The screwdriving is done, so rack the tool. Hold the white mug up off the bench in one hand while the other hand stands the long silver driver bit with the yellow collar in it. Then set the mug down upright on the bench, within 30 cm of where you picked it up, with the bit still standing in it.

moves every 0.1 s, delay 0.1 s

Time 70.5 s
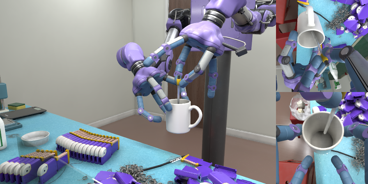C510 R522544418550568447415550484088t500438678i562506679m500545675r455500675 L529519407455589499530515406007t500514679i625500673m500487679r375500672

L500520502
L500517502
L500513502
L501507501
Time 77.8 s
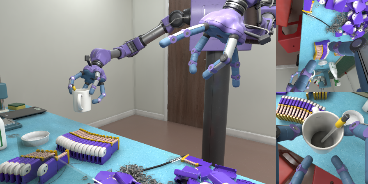C510 R433546487484568428440551562087t500438678i563505679m500545675r455500675 L542510404455589499529514406046t500533679i646500658m500468679r354500657

R488533509500504501500
R496531504
R500525500
R500521500
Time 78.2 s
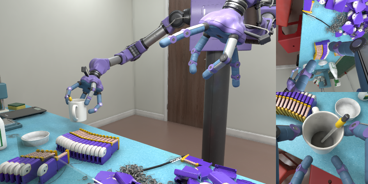C510 R428560491480568429443551564087t500438678i563505679m500545675r455500675 L542510404455589499530514406046t500533679i646500658m500468679r354500657

R500517500
R500513500
R500507500
hold
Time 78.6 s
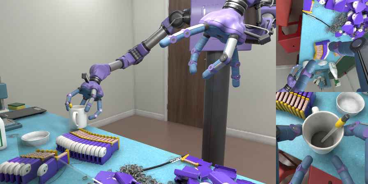C510 R428567491480568429442550564087t500438678i563505679m500545675r455500675 L542510404455589499530514406046t500533679i646500658m500468679r354500657

hold
hold
R500500500500501500500i483487496
R501503501
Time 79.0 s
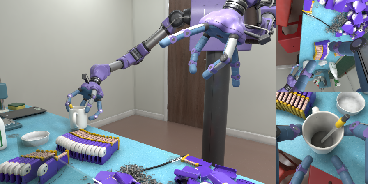C510 R428567491480568429443550565087t500438678i563505679m500545675r455500675 L542510404455589499530514406046t500533679i646500658m500468679r354500657

R502504501
R501505501
R500504500
R500503500
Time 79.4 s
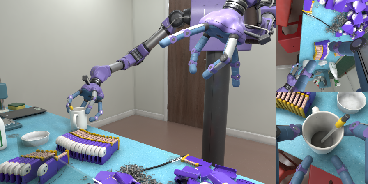C510 R428569491480568430443550565087t500438678i563505678m500545675r455500675 L542510404455589499530514406046t500533679i646500658m500468679r354500657

R500503500
R500503500
R500503500
R500503501
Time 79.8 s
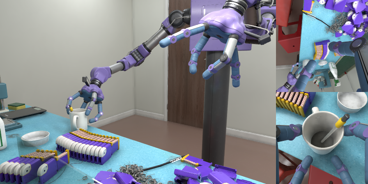C510 R428570491480568430443550565087t500438678i563505678m500545675r455500675 L542510404455589499530514406046t500533679i646500658m500468679r354500657

R500499500
hold
hold
hold
hold
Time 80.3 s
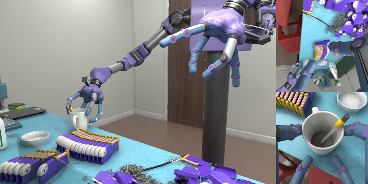C510 R428570491480568430443550565087t500438678i563505678m500545675r455500675 L542510404455589499530514406046t500533679i646500658m500468679r354500657

hold
R500500501t500510498i483493497
Rt500504499i493496499
R501500501500500499500t500499500i501500500m500501500r499500500
Rt500497500i503499500m500503500r497500500
R500500500t500495500i505499500m500505500r495500500
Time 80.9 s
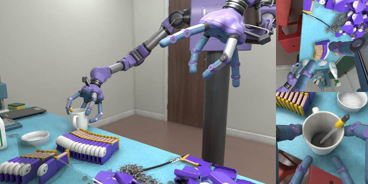C510 R428571491480568430444551565089t500437678i564506678m500545675r454500675 L542510404455589499530514406046t500533679i646500658m500468679r354500657

Rt500487500i513496500m500522502r478500502
Rt500484500i517495500m500525503r475500503
Rt500492500i511495500m500522502r478500502
Rt500499500i501497500m500512501r488500501
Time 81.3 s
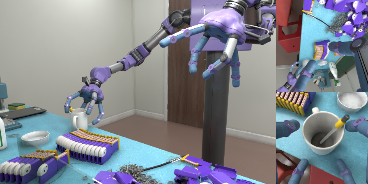C510 R428570491480568430443551565124t500423679i578502679m500566678r434500678 L542510404455589499530514406046t500533679i646500658m500468679r354500657

Rt500503500i496499500
Rt500499501i498500501m500506501r495500501
R500499501t500496500i502500500m500506500r494500500
R500497503t500499500i501500500m500503500r497500500
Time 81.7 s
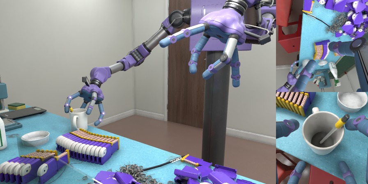C510 R428571491480568430444551565133t500423679i577500679m500575679r425500679 L542510404455589499530514406046t500533679i646500658m500468679r354500657

R500495505t500495500i506500500m500506500r493500500
R500492506t500499500i502500500m500502500r497500500
R499488508t500494500i506500500m500507500r493500500
R500483509r496500500
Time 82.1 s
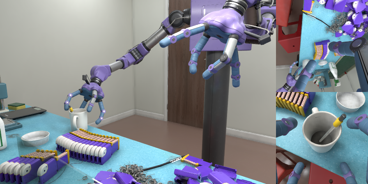C510 R428568493480568430444551565141t500419679i581500679m500580679r419500679 L542510404455589499529514406046t500533679i646500658m500468679r354500657

R501477509m500504500
R500472508
R500470506500500500500
R499468505
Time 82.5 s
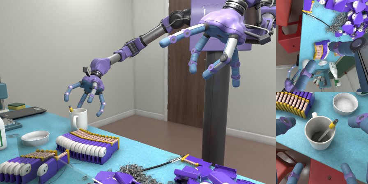C510 R428557497480568430444551565149t500415679i584500679m500584679r416500679 L542510404455589499529514406046t500533679i646500658m500468679r354500657

R499471504
R499475503
R499481503500500500500
R500487501
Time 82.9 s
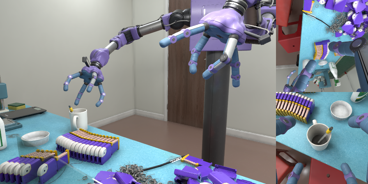C510 R428546499479568430444551565149t500415679i584500679m500584679r416500679 L542510404455589499529514406046t500533679i646500658m500468679r354500657

R501493499
R501498499
hold
hold
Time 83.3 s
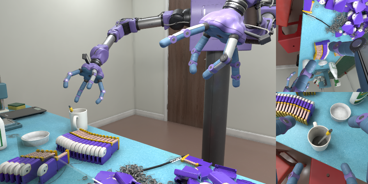C510 R428543499479568430444551565149t500415679i584500679m500584679r416500679 L542510404455589499530514406046t500533679i646500658m500468679r354500657

R500500500
hold
hold
hold
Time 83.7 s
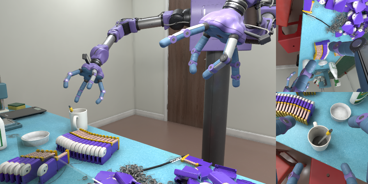C510 R428543499479568430444551565149t500415679i584500679m500584679r416500679 L542510404455589499530514406046t500533679i646500658m500468679r354500657

hold
hold
hold
hold
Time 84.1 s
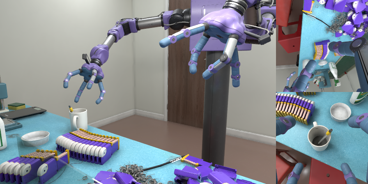C510 R428543499479568430444551565149t500415679i584500679m500584679r416500679 L542510404455589499530514406046t500533679i646500658m500468679r354500657

hold
hold
hold
hold
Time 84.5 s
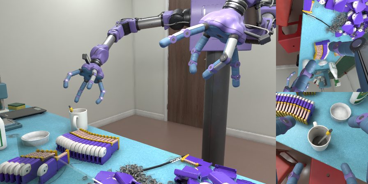C510 R428543499479568430444551565149t500415679i584500679m500584679r416500679 L542510404455589499529514406046t500533679i646500658m500468679r354500657

done
